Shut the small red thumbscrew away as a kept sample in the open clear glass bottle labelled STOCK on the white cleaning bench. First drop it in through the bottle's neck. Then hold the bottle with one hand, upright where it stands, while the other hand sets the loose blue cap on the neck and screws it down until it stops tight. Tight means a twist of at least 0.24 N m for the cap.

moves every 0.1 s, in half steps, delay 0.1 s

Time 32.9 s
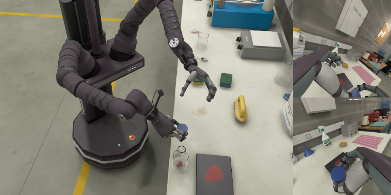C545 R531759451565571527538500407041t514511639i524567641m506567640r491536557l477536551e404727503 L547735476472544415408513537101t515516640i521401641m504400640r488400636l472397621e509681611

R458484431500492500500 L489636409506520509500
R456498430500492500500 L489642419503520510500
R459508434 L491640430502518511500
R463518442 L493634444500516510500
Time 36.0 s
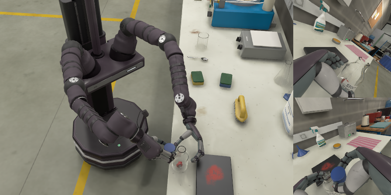C545 R517762428563571531544500410041t514511639i523567640m506567640r491536557l477536551e410741501 L535790440447542426419500558080t515504640i521410641m504410640r488408636l472406621e521732579

L481502474
L486500482
L489498487
hold
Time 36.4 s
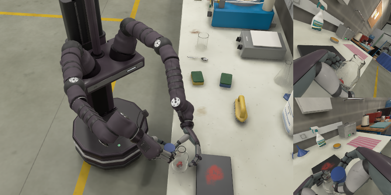C545 R517762428563571531544500410041t514511639i523567640m506567640r491536557l477536551e410741501 L532791436448542426418500558082t515506640i521410641m504410640r488408636l472406621e516735574

hold
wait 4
L501498506
hold
hold
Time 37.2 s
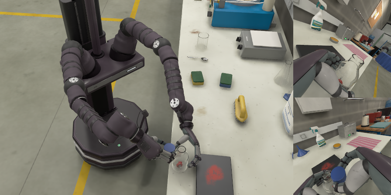C545 R517762428563571531544500410041t514511639i523567640m506567640r491536557l477536551e410741501 L532791435448542426418500558082t515506640i521410641m504410640r488408636l472406621e514736573

hold
Lt500497500i500505500m500505500r500505500l500504500
hold
Lt500497500i500505500m500505500r500505500l500504500
Lt500497500i500505500m500505500r500505500l500504500
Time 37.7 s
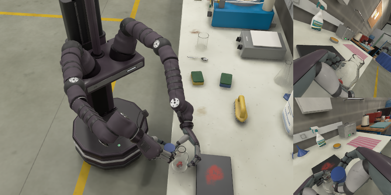C545 R517762428563571531544500410041t514511639i523567640m506567640r491536557l477536551e410741501 L532791435448542426418500558076t515504640i521414641m504414641r488412636l472410621e514736573

Lt500496500i500505500m500505500r500505500l500504500
Li500505500m500505500r500505500l500504500
Lt500496500i500505500m499500500r500505500l500504500
Lt500496500i500501500m500499500r500505500l500504500
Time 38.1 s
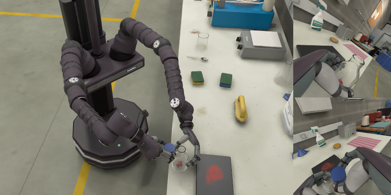C545 R517762428563571531544500410041t514511639i523567640m506567640r491536557l477536551e410741501 L532791435448542426418500558067t515501640i521419641m504419641r488418636l472414621e514736573

Lt500495500i500503499m500502499r500505500l500507500
Lt500484500i500509498m500506499r500502500
Lt501473498i500515497m500509498r500504499
Lt501471497i499515497
